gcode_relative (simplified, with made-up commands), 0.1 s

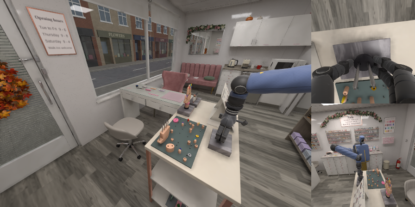R 754 -208 907, 0 0 -100, -91 41 0, 49, tips 0 -37 176, 15 36 178, -15 33 178. Camera 143 26 1412, 83 30 -47, 34 -94 -1

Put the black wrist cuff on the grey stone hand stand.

G91 G1 X0.0 Y0.0 Z0.0 A0.0 B0.0 C0.0 S50.7
M100 (thumb) 0.0 -2.3 0.1
M100 (index) 0.0 2.2 -0.1
M100 (middle) 0.0 1.6 0.0
